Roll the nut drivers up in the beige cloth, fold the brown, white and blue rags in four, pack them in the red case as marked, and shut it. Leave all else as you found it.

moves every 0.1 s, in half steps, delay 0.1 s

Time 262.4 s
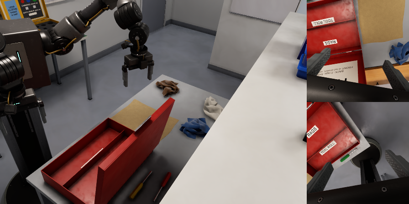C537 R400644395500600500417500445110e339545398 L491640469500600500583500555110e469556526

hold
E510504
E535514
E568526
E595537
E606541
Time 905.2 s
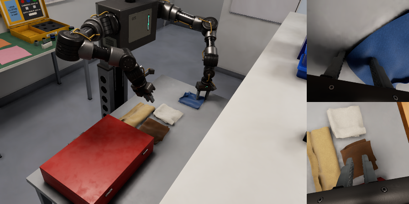C537 R507686497542588520578476442019e421603471 L596735576495600499402495481051e597627624

L492504499
L492504499500500500493
L490504500
L492504499500500500493
L492504499
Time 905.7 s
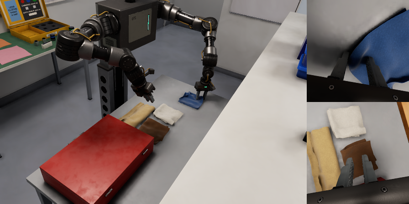C537 R507686497542588520578476442019e421603471 L594735575495600499402495481037e597627624

L492504499
hold
hold
hold
L497502500500502500494
hold
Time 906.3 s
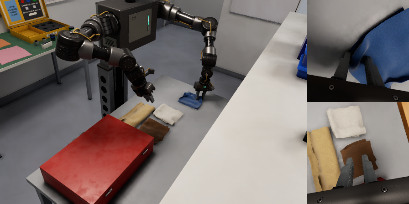C537 R507686497542588520578476442019e421603471 L593735575495600499402495480030e597627624

L494502499500500500490
L492502499
L492504499500500500490
L492502499500500500490
L494502499500500500496
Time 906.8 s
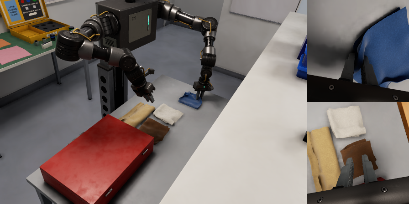C537 R507686497542588520578476442019e421603471 L592735575495600499402495481012e597627624

L494502499
L493502498
L492502499
L492502499
hold
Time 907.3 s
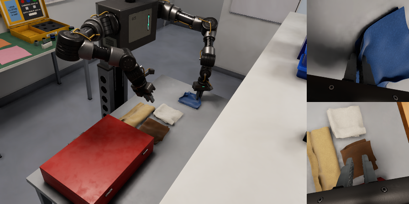C537 R507686497542588520578476442019e421603471 L590735575495600499402495481007e597627624

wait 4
L500500500
L497498500
L497496500500502500500
L497494500
L499488498
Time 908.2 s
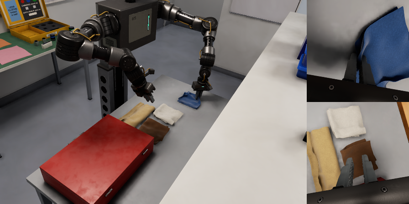C537 R508686497542588520578476442019e421603471 L590735575495600499402495481007e597627624

L497482500500500497500
L494474499502500496500
L492468499502500496495
L490464497500500497500
L489466498500500497500
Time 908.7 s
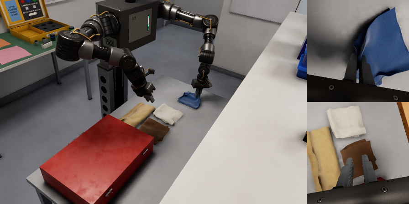C537 R508686497542588520578476442019e421603471 L589729574497600500402497481006e597623623

L492470499502500496500
L494476499502500496500
L496488501500500497500
hold
L500498500
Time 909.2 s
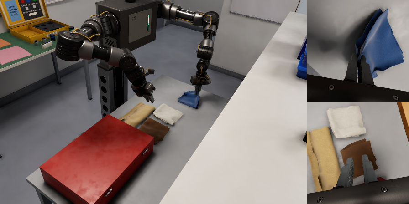C537 R507686497542588520578476442019e421603471 L587723574500600500402500481004e597618623

hold
L500500500
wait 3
L496490501
L492480499
L486468498
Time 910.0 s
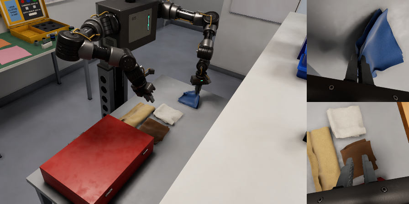C537 R508686497542588520578476442019e421603471 L586722574500600500402500481004e597617623

L483464498
L480460497
L481458494
L480458497
L482458496
